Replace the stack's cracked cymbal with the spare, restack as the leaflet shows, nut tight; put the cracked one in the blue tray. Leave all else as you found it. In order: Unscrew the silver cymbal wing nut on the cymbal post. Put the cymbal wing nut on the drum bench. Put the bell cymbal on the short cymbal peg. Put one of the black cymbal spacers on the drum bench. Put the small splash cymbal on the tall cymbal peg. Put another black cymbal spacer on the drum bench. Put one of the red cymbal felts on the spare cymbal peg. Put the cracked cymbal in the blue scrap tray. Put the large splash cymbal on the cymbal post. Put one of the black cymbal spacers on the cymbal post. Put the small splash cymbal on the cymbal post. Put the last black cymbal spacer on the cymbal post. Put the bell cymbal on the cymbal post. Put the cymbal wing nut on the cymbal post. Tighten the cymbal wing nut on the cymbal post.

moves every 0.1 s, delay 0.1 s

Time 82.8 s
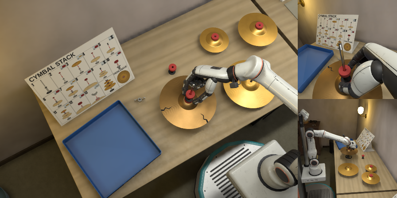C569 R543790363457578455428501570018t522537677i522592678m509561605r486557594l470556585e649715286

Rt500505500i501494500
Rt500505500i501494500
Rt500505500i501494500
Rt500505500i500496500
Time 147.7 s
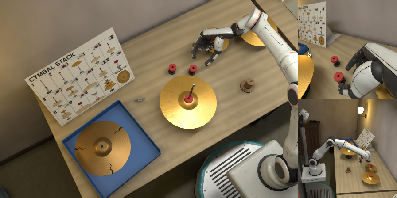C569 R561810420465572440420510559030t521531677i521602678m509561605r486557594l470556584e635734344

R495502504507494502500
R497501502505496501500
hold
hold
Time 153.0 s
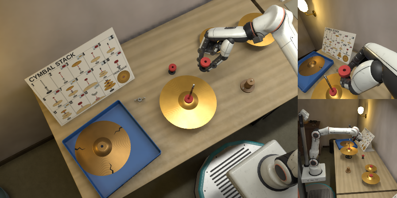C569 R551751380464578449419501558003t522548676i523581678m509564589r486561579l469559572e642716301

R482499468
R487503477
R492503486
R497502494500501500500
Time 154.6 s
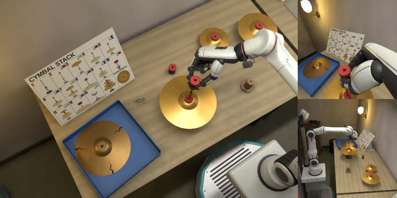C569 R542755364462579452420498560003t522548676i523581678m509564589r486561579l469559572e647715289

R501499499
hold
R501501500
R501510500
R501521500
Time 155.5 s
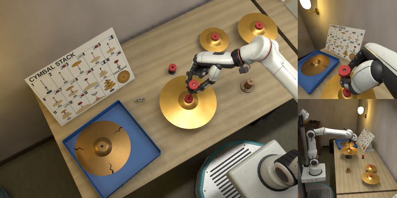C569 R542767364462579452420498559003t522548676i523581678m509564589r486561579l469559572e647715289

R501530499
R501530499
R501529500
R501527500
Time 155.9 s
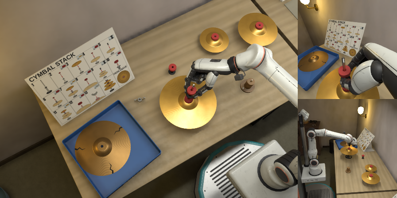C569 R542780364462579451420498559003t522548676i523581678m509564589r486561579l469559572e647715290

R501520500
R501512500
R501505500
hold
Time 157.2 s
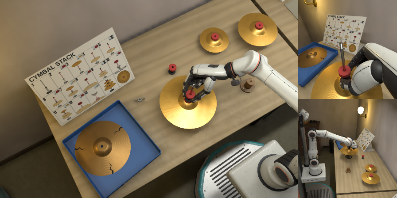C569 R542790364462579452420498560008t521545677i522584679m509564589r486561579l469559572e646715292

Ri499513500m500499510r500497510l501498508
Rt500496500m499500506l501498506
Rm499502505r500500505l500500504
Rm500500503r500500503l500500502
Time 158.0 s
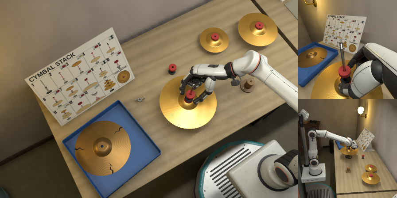C569 R542790364462579452420498560027t521533677i521600679m509563603r486558593l469556584e646715292

R509481511
R512474515m500500501
R513475515
R510480511
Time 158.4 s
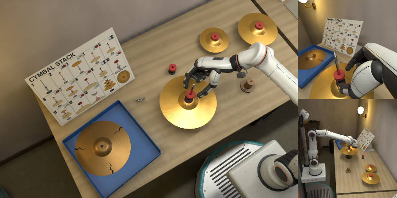C569 R546781369461579452420497560027t521533677i521600679m509562605r486557594l470555585e646715292

R506489506
hold
hold
hold
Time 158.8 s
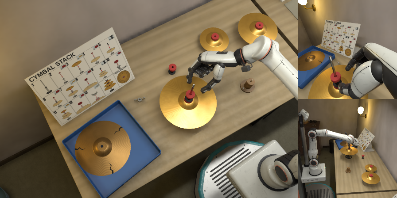C569 R548777372462579452420497560027t521533677i521600679m509562605r486557594l470555585e646715293

hold
Rt500498500i500502500m500500501
Rt500488502i501514502m499498514r500499506l500500502
Rt500471502i502526502m497516545r499504537l502497520
Rt500460499i505535499m495558565r494539570l499513554
Rt501469497i504528497m496576552r494575568l491559564
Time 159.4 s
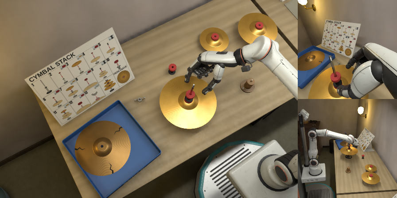C569 R548777372462579452420498560049t521519679i522616681m508562627r486554608l471553591e645715293

Rt500480497i506517498m500558522r495584534l488587537
Rt500491498i504510498m502529502r502552505l493568505
Rm501516499r502523497l499533492
Rm500510500r502507499l500512494
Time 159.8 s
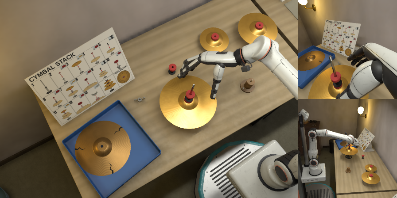C569 R548777372462579452420497560136t521485675i529646678m506639678r480643674l460635652e645715293

Rl500506497
hold
hold
hold
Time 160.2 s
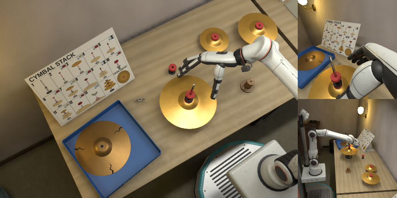C569 R548777372462579452420498560136t521484675i530648677m506649678r482650673l461645647e645715293

hold
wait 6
R509500504497504501500t500506502i500495501m500498500r500498500l500499501
R518502510494508502500t500512502i500489501m500492500r500492500l500494503
R526503514491511503500t500515501i500486501m500488500r500488500l500492504
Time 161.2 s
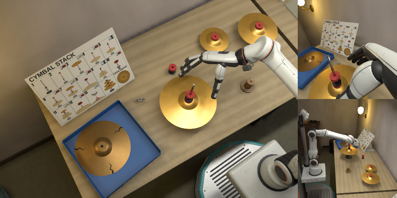C569 R551778373459577451422499563136t521488676i530644678m506648678r482648673l461645647e646715293

R531504517488513503500t500511500i500488500m500488500r500489500
R533505517487514503500t500508499i500489500m500488500r500489500l500496502
R534505518488514503500t500510500i500489500m500488500r500489500l500496502
R534505517488514503500t500512500i500489500m500488500r500489500l500495502
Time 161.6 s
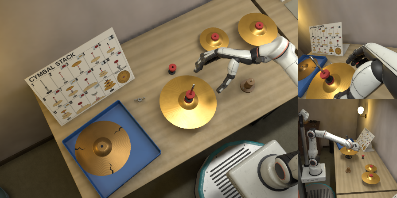C569 R563779380445566448436507577104t522504677i530627678m506632678r482633673l460637651e646715291

R534505517487514503500t500512500i500489500m500488500r500489500l500493503
R533505517487514503500t500510500i500489500m500488500r500488500l500493503
R533505517488514503500t500509500i500488500m500488500r500488500l501490502
R533505517488514503500t500509500i500488500m500488500r500488500l501487501
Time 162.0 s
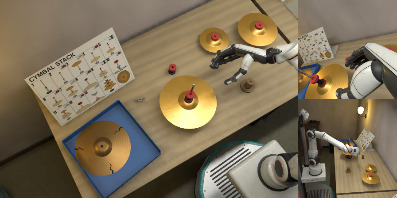C569 R577780388430552451454519587075t522518677i529612678m506615678r482617673l460629654e647715291

R533506516487514503500t500509500i500488500m500488500r500488500l500488500
R532506516487514503500t500509500i500494500m500489500r500488500l500489500
R532506516488514503500t500509500i500496500m500494500r500494500l500488500
R532506516488513502500t500499500i500497500m500499500r500496500l500488500
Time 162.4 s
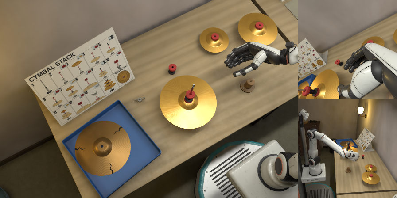C569 R591782395418539459472534590049t522529677i529600678m506600678r482602673l461612655e647715293

R532507516487514502500t500503499i500496499m500498499
R531507517487514503500t500503500i501500500m500499500l500499500
R530507516488514503500t500505500i500499500l500499500
R530508516488514503500t500501500i500502500
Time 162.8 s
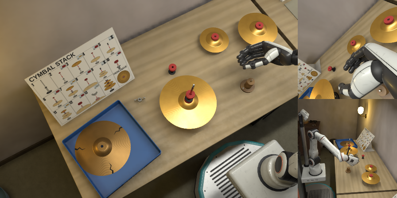C569 R604785403408528472489550586043t522533677i530597678m506599678r482599673l461603655e648715296

R530508516488514503500t500501500i500501500l500499500
R530508517488514503500
R530508516487515503500
R529508516487515503500
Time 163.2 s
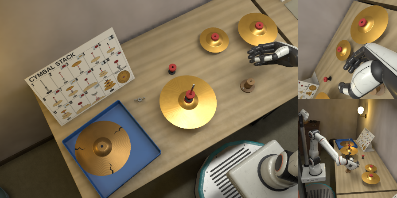C569 R617788411403519488503565576042t522535677i530598678m506599678r482599673l461602655e650716300

R529509516488514503500
R527509516488514502500
R527509516488514503500
R527509516488514503500
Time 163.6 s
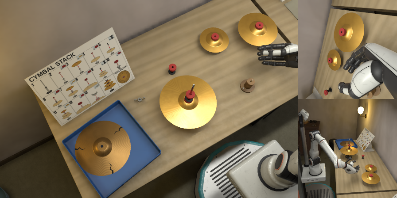C569 R630791419401514506515579560042t522535677i530598678m506599678r482599673l461602655e652716303

R527510517488515503500
R526510517488515503500
R526510517488515503500
R526510516488514502500
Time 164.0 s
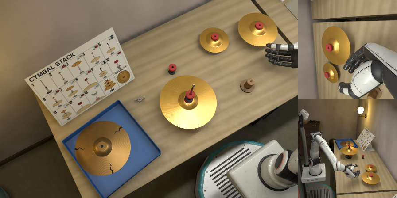C569 R642796428404511525521589540042t522535677i530598678m506599678r482599673l461602655e655717308

R526510517487515502500
R525510517488515503500
R525511517488515503500
R524512517488514503500
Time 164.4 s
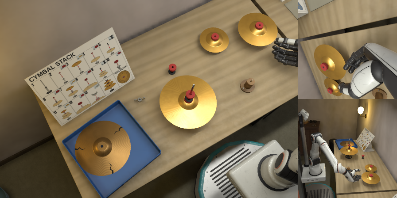C569 R654801436411514544523596517042t522535677i530598678m506599678r482599673l461602655e658719313

R523511517488514503500
R522510517489514503500
R520509515490512502500
R514507510493509501500
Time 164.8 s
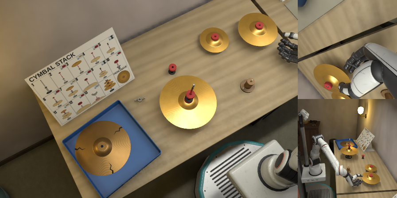C569 R665806444421518558519598495042t522535677i530598678m506599678r482599673l461602655e662721319

R508504506496506501500
R503501502498503501500
hold
hold
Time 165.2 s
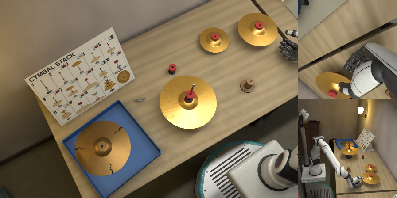C569 R669808447425521562517598488042t522535677i530598678m506599678r482599673l461602655e663723322

hold
hold
hold
R498499499
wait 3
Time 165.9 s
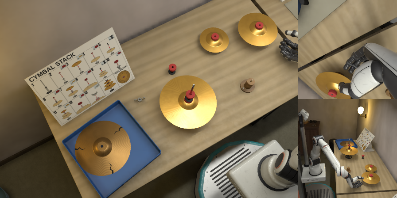C569 R668808447425521562517598488042t522535677i530598678m506599678r482599673l461602655e663722322

R492503506
R484507512
R480507515
R480503515501500499500
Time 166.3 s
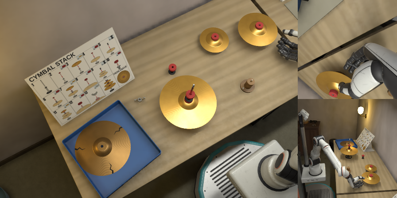C569 R665810450425521562517598488042t522535677i530598678m506599678r482599673l461602655e663723324

R481499514502500499500
R484496512503500499500
R486494511505500499500
R486494511505499499500
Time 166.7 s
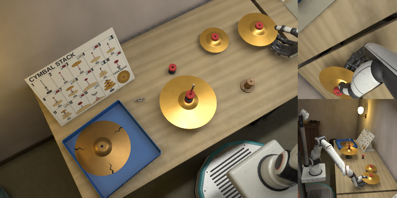C569 R657810456424520562518598491042t522535677i530598678m506599678r482599673l461602655e661724326

R487494510505499499500
R489495508504500499500
R494496504
Ri500499500
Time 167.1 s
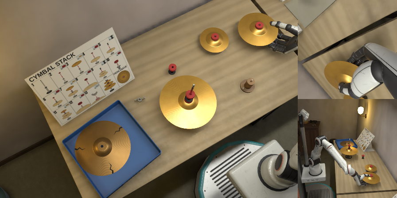C569 R652808461424517563520598498042t522535677i530599678m506599678r482599673l461602655e660724327

hold
hold
hold
Rt501510500
Rt501517499
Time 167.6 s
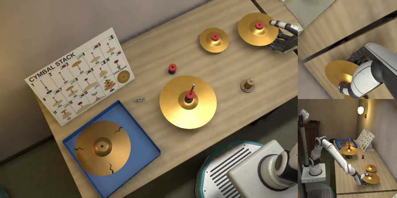C569 R651808462424517563520598498042t522535677i530599678m506599678r482599673l461602655e659724327

Rt504529491
Rt504529490
Rt505528487
Rt505526485
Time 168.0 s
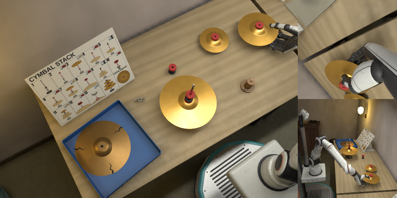C569 R651808462424517563520598498013t526565670i530599678m506599678r482599673l461602655e659724327

Rt505524483
Rt505523481
Rt504521479
R500499499t503520479i500493499
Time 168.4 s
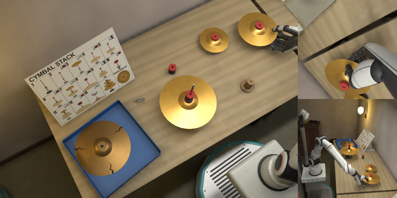C569 R651808462424517563520598498000t531591654i530604679m506600678r482599673l461602655e659724327

Rt502519481
Rt501516484
R501499498i500491499
R500493498502500500500
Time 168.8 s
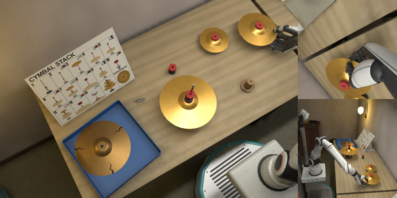C569 R651808462424517563520598498000t532595649i530607679m506602679r482600673l461602655e659724327

R499484498503500500500
R499473498503499500500
R496467496
R486465487500496500500
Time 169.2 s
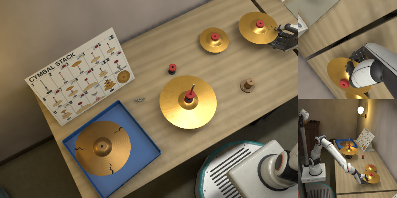C569 R651802461424515563520598501000t532598648i530610679m506604679r482601673l461602655e658723324

R474468476500493500500
R468471470500492500500
R465473468500491501500
R464473468501490501500
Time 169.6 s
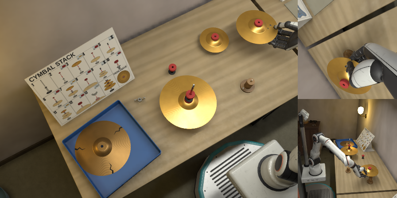C569 R641788453420516557521598503000t532598648i530610679m506604679r482601673l461602655e654719315

R465474468501490501500
R465473468500490501500
R465474468500490501500
R464473468500489501500
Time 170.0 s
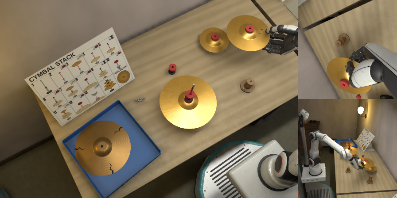C569 R626777438413515547520598506000t532598647i530610679m506604679r482601673l461602655e650716303

R465473468500489501500
R465473468500490501500
R464473468500490501500
R464473468500490500500
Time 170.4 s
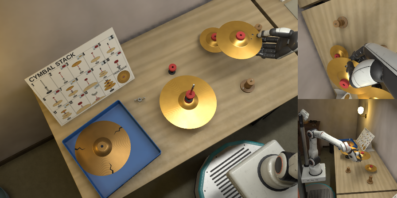C569 R610765424407515534519598508000t532598647i530610679m506604679r482601673l461602655e647715292

R465474469500490500500
R465474468500489501500
R464474468500489501500
R463475468500489501500
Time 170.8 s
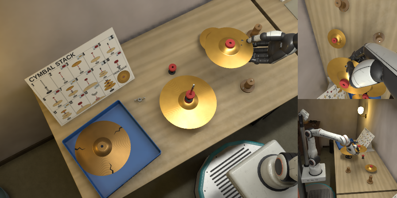C569 R594754410403515521518598511000t532598647i530610679m506604679r482601673l461602655e647715284

R463478467500489501500
R462484466499488501500
R460488465500487501500
R459495465500486501500
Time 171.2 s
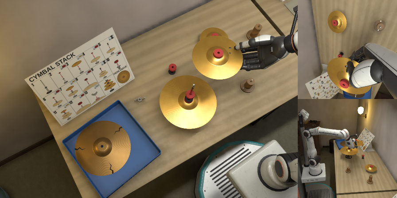C569 R577745395401515506516598513000t532598647i530610679m506604679r482601673l461602655e648716279

R461500465499486501500
R464504468499486501500
R470507473500488501500
R478507480500491501500
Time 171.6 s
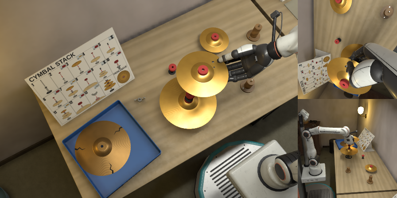C569 R560744379402515487513598516000t532598647i530610679m506604679r482601673l461602655e650716279

R486505488499494501500
R494503494
hold
R501499500
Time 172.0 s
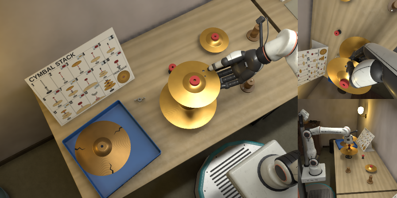C569 R553747373404515478511598517000t532598647i530610679m506604679r482601673l461602655e651716280

hold
hold
hold
R501499500
R502499500
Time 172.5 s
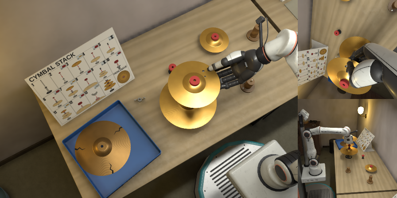C569 R553747373404515478511598517000t532598647i530610679m506604679r482601673l461602655e651716281

hold
hold
hold
R501506499502499502500
R501513499503499504500
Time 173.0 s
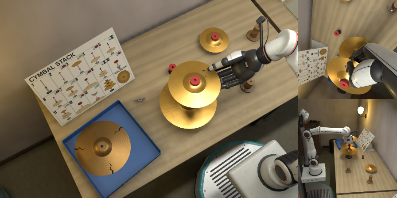C569 R553747373404515478511598517000t532598647i530610679m506604679r482601673l461602655e651716281

R501514499502500503500
R502512499
R502510499500500501500i500491499
R501509500
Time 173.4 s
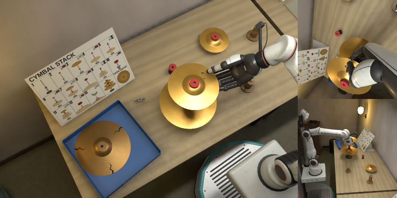C569 R553753372403512477508598520000t532598647i530610679m506604679r482601673l461602655e651716278

R500508500500500500500i500490499
R500507500
R501504499
hold
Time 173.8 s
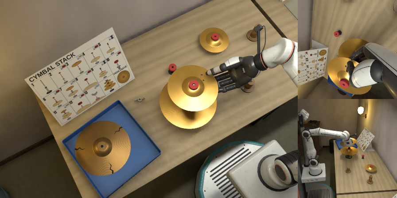C569 R553757373403512477507598521000t532598647i529611679m506604679r482601673l461602655e651716278

hold
hold
R500510500501500500500
R500521499501500501500
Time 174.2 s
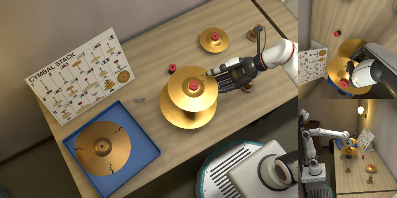C569 R554757372403512477507598521000t532598647i529611679m506605679r482601673l461602655e651716278

R501528499
R502529500
R501529500
R501527500
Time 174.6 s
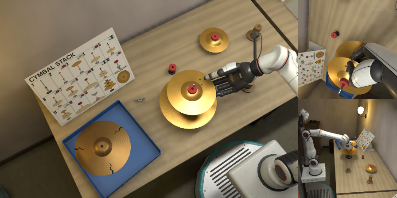C569 R553768372403511477506597522000t532598647i529611679m506605679r482601673l461602655e651716278

R501519499
R501512500
R501505500
hold
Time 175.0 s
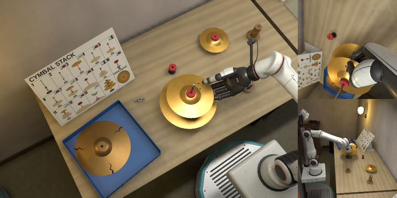C569 R553778372403511477506597522000t532598647i529611679m506605679r482601673l461602655e651716280

hold
R500500499501500500500t500506494i500495500m500497500r500499500
R501500500500500500500t499500500i500499500m500499500r500499500
R507502502497500498500t500499500i500501500m500501500r500501500l500501500
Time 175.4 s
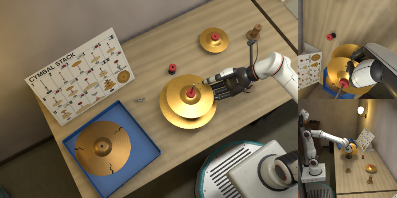C569 R553778372403512477506597522000t532598647i529611679m506604680r482601673l461602655e651716280

R513505504495501495500t500498501i500502500m500502500r500502500l500502500
R517506506494501494500i500503500m500503500r500503500l500503500
R519506506493501494500t499495503i500502500l500503500
R520506506493501494500t495472517i500498499m500498499r500499500l500501500
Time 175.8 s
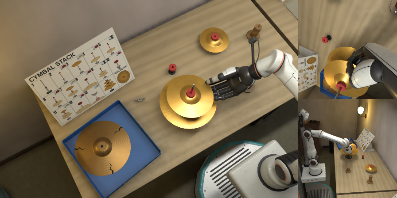C569 R558780373404516478512598516000t532596648i529613679m506607680r482603673l461604655e650716281

R521505506494501495500t493464521i500495500m500496499r500497499l500499500
R525500507496500497500t494463518i501494499m500494499r500496499l500497500
R528495508t495471511i501494499m500494499l500497500
R524493506t497479506i500494499m500495499r500498500
